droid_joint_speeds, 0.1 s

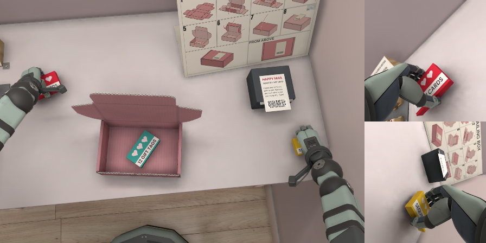R joints 120 38 7 80 -1 -1 -71, 614 -416 833, 14 -30 -94, 90 43 0, 48, tips 13 7 105, 18 67 105, 3 67 105, -11 67 102. L joints 107 31 33 61 39 1 -17, 655 404 835, 0 0 -100, -82 -57 0, 60, tips 13 -5 105, 18 -77 105, 4 -77 105, -11 -77 102. Torso joints 686. Base. Camera 362 -78 1785, 26 4 -97, 17 -98 1

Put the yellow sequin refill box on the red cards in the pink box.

[0.46, 0.10, 0.09, 0.12, 0.37, -0.26, -0.12, 0.59, 0.000, 0.000, 0.000, 0.000, 0.000, 0.000, 0.000, 0.000, 0.000, 0.000, 0.000, 0.000, 0.40, 0.01, -0.01, 0.10, 0.26, -0.19, -0.07, 0.44, 0.000, 0.000, 0.000, 0.000, 0.000, 0.000, 0.000, 0.000, 0.000, 0.000, 0.000, 0.000, -0.004, 0.000, 0.000, 0.00]
